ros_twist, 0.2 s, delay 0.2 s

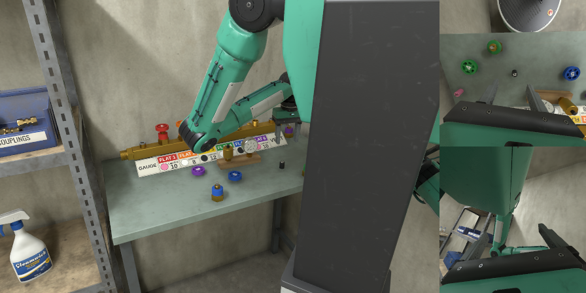R 158 25 331, -13 79 60, 90 -16 41, 110. L 418 275 125, 0 0 -100, -65 76 1, 60. Base. Camera -581 -15 609, 77 45 -45, 49 -87 -2

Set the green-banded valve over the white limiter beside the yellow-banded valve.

right_twist: {linear: {x: 0.000, y: -0.002, z: 0.000}, angular: {x: 0.00, y: 0.00, z: 0.00}}
right_gripper: {position: 0.110}
left_twist: {linear: {x: -0.015, y: -0.147, z: -0.058}, angular: {x: 0.01, y: 0.00, z: 0.36}}
left_gripper: {position: 0.060}
cmd_vel: {linear: {x: 0.000, y: 0.000}, angular: {z: 0.00}}
